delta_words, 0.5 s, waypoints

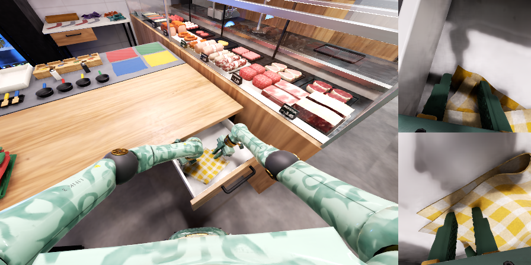R 94 691 379, -53 84 -14, 26 0 -96, 20. L -77 690 340, -27 95 17, 78 10 62, 34. Base. Head -4 52. Camera 1351, 0 78 62, 100 0 0

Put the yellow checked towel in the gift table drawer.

R down 1 tipaway 0 L up 29 near 3 cw 2 tipright 1 open 1 B500500500
